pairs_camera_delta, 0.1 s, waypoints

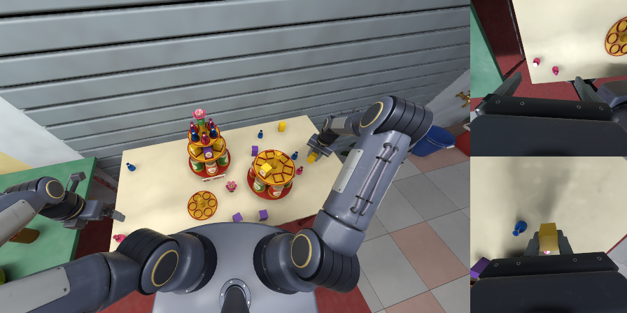R 397 1 845, 0 56 83, 73 57 -38, 33. L -439 209 551, 0 56 83, 100 -6 4, 110. Base. Head 0 56. Camera 795, 0 -56 -83

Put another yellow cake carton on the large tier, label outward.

R: position x=-9 y=-6 z=-20 rotation rx=+0.0 ry=-0.1 rz=-0.1 grip=-3 | L: position x=+0 y=+0 z=+0 | base forward=+0 left=+0 turn_left=+0.0 | head pan=-0.9 tilt=-0.3
